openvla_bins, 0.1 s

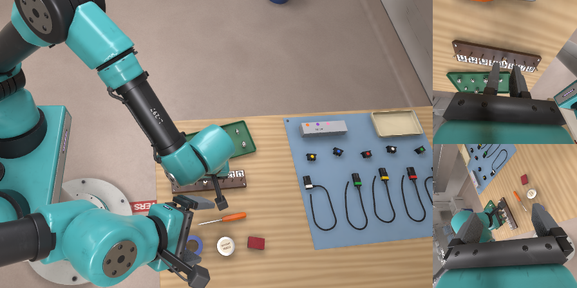R -36 158 575, 61 10 78, -24 97 7, 94. L -26 91 844, -8 44 90, -99 8 -13, 22. Camera 891, 9 -44 -89

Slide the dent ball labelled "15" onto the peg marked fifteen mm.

128 128 128 128 128 128 255 129 122 121 118 128 127 59
